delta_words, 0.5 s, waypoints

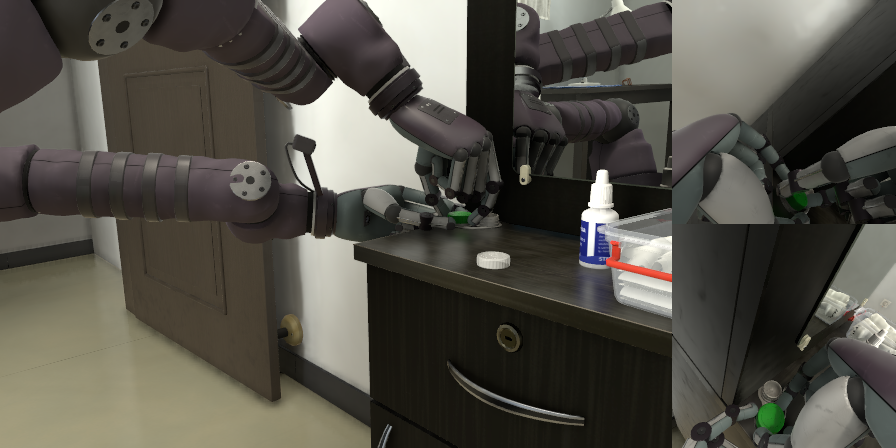R 141 151 719, 13 97 23, 87 0 -49, 12, tips 23 22 140, 14 59 140, 7 38 65, -9 36 57, -23 36 52. L 136 158 729, 82 12 -55, -56 -1 -83, 18, tips 15 -17 140, 16 -65 140, 7 -35 80, -9 -32 70, -22 -32 62. Camera 789, -1 21 98, 100 4 0

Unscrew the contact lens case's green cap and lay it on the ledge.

R down 1 away 1 cw 1 close 12t498519495i503485495m500500500r500500500l500500500 L right 1 up 3 near 2 tipaway 0 open 1t500500500i499496501m500500500r500500500l500500500
